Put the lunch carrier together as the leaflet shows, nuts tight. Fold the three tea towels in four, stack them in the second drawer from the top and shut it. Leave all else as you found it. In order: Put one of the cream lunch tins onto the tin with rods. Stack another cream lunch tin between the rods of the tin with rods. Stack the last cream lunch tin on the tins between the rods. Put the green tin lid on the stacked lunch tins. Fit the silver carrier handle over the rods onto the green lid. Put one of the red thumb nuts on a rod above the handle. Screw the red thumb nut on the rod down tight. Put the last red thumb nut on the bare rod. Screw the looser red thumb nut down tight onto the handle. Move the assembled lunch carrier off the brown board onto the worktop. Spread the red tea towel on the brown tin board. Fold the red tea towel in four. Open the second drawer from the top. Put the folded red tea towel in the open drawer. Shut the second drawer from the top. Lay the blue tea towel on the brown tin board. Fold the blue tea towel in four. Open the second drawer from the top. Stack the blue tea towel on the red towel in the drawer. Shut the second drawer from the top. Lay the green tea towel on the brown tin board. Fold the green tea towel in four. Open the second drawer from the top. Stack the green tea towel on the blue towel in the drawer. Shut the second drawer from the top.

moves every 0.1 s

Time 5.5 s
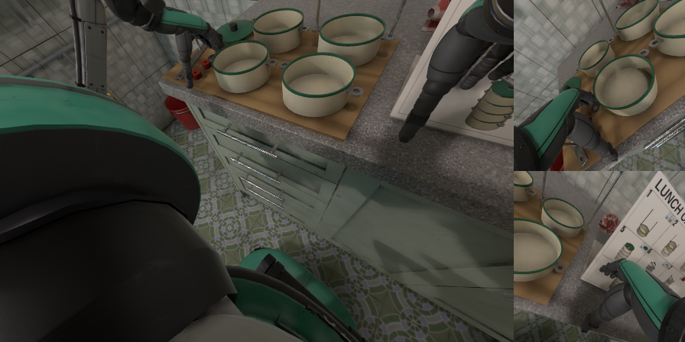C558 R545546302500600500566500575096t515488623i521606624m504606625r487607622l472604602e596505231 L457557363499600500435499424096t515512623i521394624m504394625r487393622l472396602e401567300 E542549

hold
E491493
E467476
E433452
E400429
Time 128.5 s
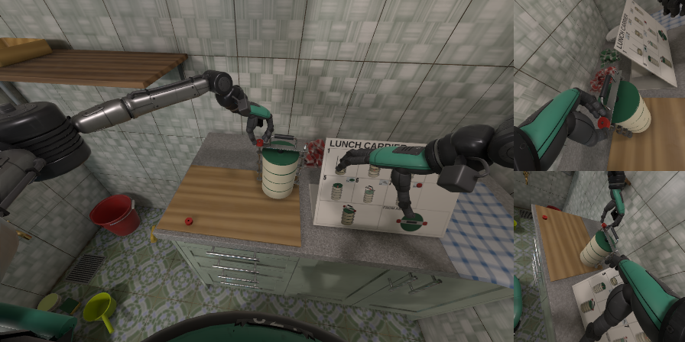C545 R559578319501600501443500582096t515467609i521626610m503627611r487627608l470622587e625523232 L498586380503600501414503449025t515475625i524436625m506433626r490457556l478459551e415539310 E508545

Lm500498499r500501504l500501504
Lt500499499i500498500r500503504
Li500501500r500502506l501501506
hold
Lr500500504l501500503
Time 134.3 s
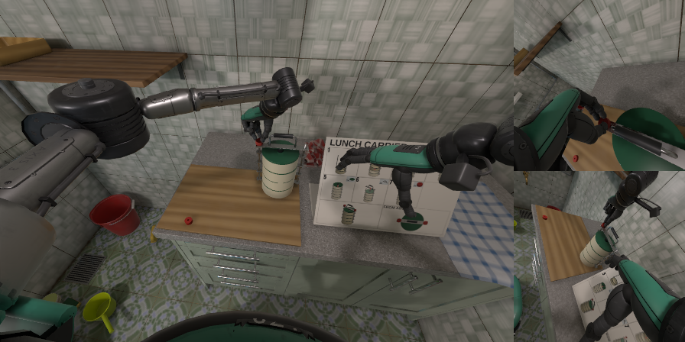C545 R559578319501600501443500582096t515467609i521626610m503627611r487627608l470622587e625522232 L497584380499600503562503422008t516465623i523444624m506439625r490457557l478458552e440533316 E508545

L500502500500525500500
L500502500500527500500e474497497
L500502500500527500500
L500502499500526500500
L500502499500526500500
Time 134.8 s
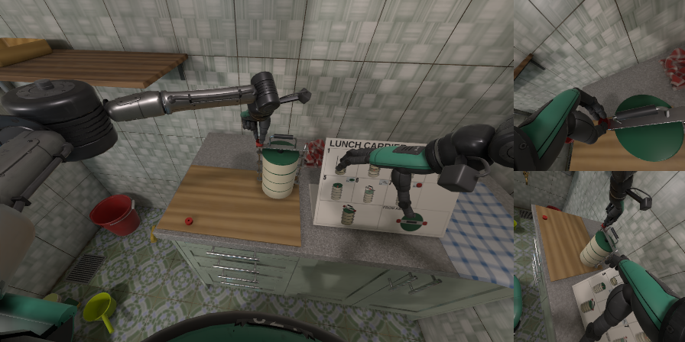C545 R560578319501600501443500582096t515467609i521626610m503627611r487627608l470622587e625523233 L498585381500600504520503402008t516464623i523444624m506439625r490457557l478458552e427533314 E508545

L500502500500527500500
L500502500500527500500e480501494
L500502499500526499500
L500502500500526499500
L500502500500527500500
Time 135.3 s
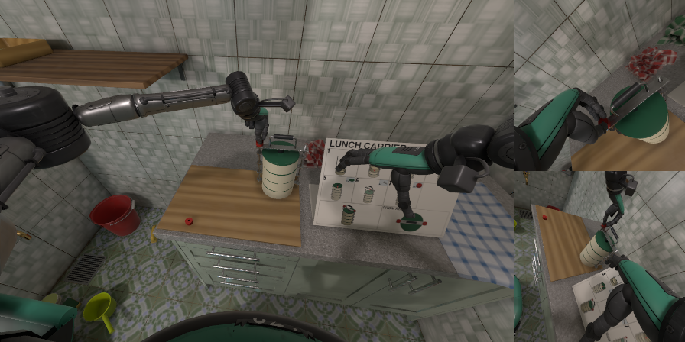C545 R560578319501600501443500582096t515467609i521626610m503627611r487627608l470622587e625523233 L498585380502600503472503404008t516465623i523444624m506439625r490457557l478458552e417534311 E508545

L501501500500527500500
L501501500500526500500
L500501500500526500500e494502497
L500501500500526499500
L501501500500523499500
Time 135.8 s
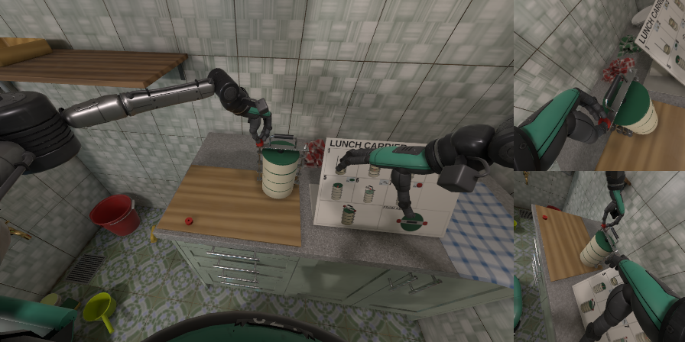C545 R560578319501600501443500582096t515467609i521626610m503627611r487627608l470622587e625523232 L498585380502600501430503429008t516465623i523444624m506439625r490457557l478458552e414535310 E508545

L501501500500518500500
L501501501500512500500
hold
hold
hold
Lt500491497i499501500m500505498
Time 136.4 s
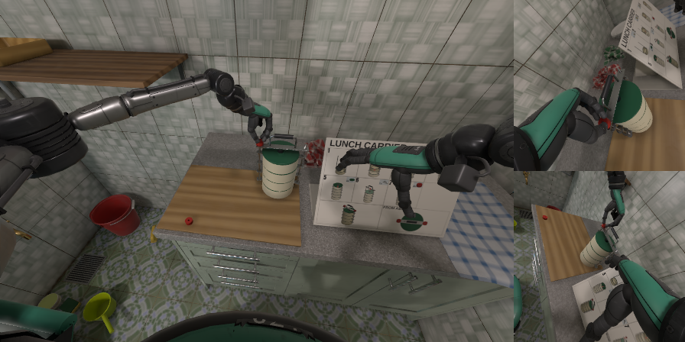C545 R560578319501600501443500582096t515467609i521626610m503627611r487627608l470622587e625523233 L498585380503600501418503443008t516465623i523444624m506439625r490457557l478458552e415537310 E508545

Lt500499499i500495501m501500499r500500502l500500501
Lt499507501i501489501m501494500r500501505l500501504
Lt499510501i501488501m501492500r500502508l501502507
Lt499512502m500492501l501502506
Lt499512501r500502503
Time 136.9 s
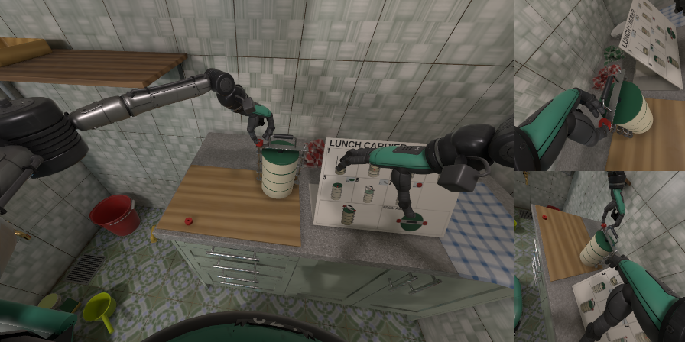C545 R559578319501600500443500582096t515467609i521626610m503627611r487627608l470622587e625523232 L498585380503600501418503443026t515473624i524432625m506431625r490459565l479461558e414537310 E508545

L499501499t499510501m500499500r500500502
Lt500503500r500500501l500500501
Lt500498500
hold
hold
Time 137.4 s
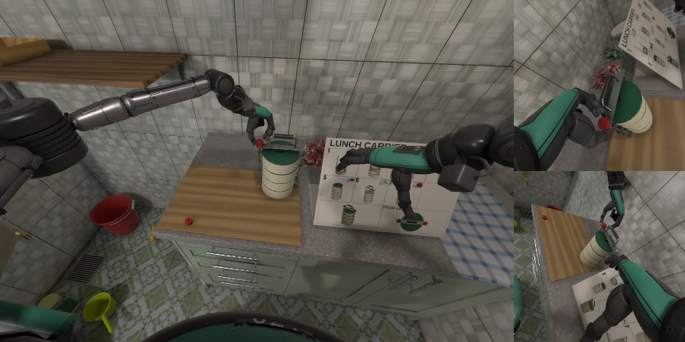C545 R559578319501600501443500582096t515467609i521626610m503627611r487627608l470622587e625523232 L498585380503600501418503443031t515477624i524432625m507431625r490459566l478461560e415537310 E508545

L500500500500494500500t500498500
L500500500500487500500
L500501500500478500500
L500501499500472500500e499490500
L500501499500470500500
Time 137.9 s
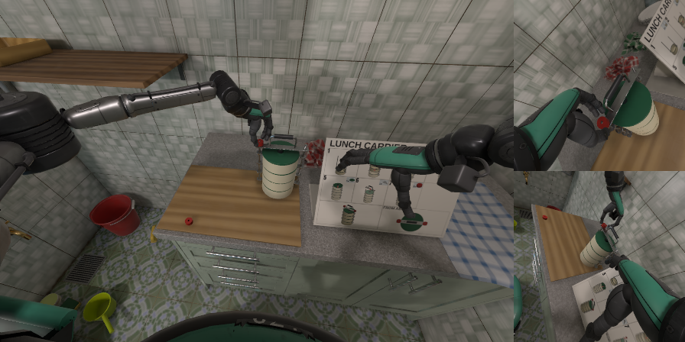C545 R560578319501600500443500582096t515467609i521626610m503627611r487627608l470622587e625523232 L498586380502600502438503421029t515475624i524432625m507431625r490459566l478461560e414535310 E508545

L500501500500469500500
L500502501500469500500
L501501501500469500500e517495507
Re499500501 L501500500499469500500
L500501500499469501500
